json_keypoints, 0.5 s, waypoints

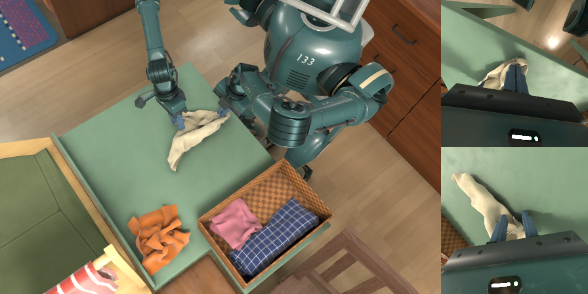R 420 -113 25, 0 34 -94, -1 -94 -34, 31. L 286 -60 31, 23 -15 -96, -14 97 -18, 2. Base. Camera 734 437 1212, -28 -31 -91, -79 61 4
{"right": {"points": [420.4, -154.1, 137.5, 420.7, -89.7, 33.1, 420.3, -137.2, 16.0]}, "left": {"points": [258.0, -42.0, 146.3, 284.2, -49.2, 28.9, 287.2, -70.4, 32.9]}, "base": [0.0, 0.0, 0.000]}

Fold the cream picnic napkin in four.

{"right": {"points": [420.4, -154.4, 137.9, 420.6, -99.6, 30.1, 420.4, -127.8, 19.9]}, "left": {"points": [258.0, -42.0, 146.3, 284.3, -50.1, 29.1, 287.1, -69.5, 32.7]}}
